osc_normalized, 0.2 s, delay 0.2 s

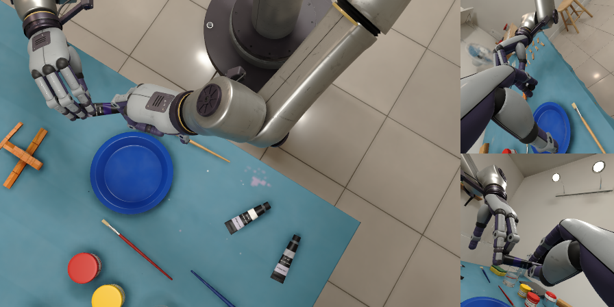R 705 15 928, 37 78 -50, 34 38 86, 2, tips 15 38 137, 23 56 137, 6 57 138, -12 57 133. L 650 125 906, 22 -2 -98, -19 98 -6, 102, tips 17 6 137, 29 -122 134, 6 -103 137, -11 -31 88. Camera 716 344 1683, -13 -10 -99, -61 79 0

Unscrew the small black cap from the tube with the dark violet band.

[0.000, 0.000, 0.000, 0.000, 0.000, 0.000, 1.00, 0.000, 0.000, 0.000, 0.000, 0.000, 0.000, 0.000, 0.000, 0.000, 0.000, 0.000, 0.000, -0.016, -0.001, -0.002, -0.009, -0.003, 0.070, -0.97, 0.000, 0.000, 0.000, 0.000, 0.000, 0.000, 0.000, -0.007, -0.001, 0.000, 0.000, 0.000]
